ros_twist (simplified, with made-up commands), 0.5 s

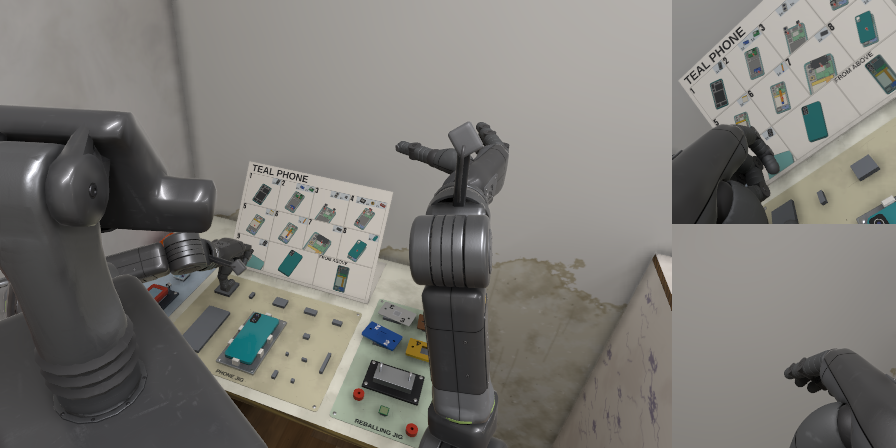R 457 31 591, 38 92 0, 92 -38 10, 96, tips 15 -12 123, 21 106 124, 4 106 125, -13 107 122, -28 104 102. L 366 462 127, 22 12 -97, -85 -46 -25, 28, tips 16 -17 107, 16 -77 108, 6 -44 74, -10 -40 66, -21 -39 60. Base. Camera -33 -291 814, 57 62 -54, 75 -66 5

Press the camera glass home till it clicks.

right_twist: {linear: {x: 0.000, y: 0.000, z: 0.000}, angular: {x: 0.00, y: 0.00, z: 0.00}}
right_gripper: {position: 0.096}
right_thumb: {thumb_x: 0.000, thumb_y: 0.000, thumb_z: 0.000}
right_index: {index_x: 0.000, index_y: 0.000, index_z: 0.000}
right_middle: {middle_x: 0.000, middle_y: 0.000, middle_z: 0.000}
right_ring: {ring_x: 0.000, ring_y: 0.000, ring_z: 0.000}
right_little: {little_x: 0.000, little_y: 0.000, little_z: 0.000}
left_twist: {linear: {x: 0.001, y: 0.001, z: 0.001}, angular: {x: 0.01, y: -0.01, z: 0.00}}
left_gripper: {position: 0.028}
left_thumb: {thumb_x: 0.000, thumb_y: 0.000, thumb_z: 0.000}
left_index: {index_x: 0.000, index_y: 0.000, index_z: 0.000}
left_middle: {middle_x: 0.000, middle_y: 0.000, middle_z: 0.000}
left_ring: {ring_x: 0.000, ring_y: 0.000, ring_z: 0.000}
left_little: {little_x: 0.000, little_y: 0.000, little_z: 0.000}
cmd_vel: {linear: {x: 0.000, y: 0.000}, angular: {z: 0.000}}
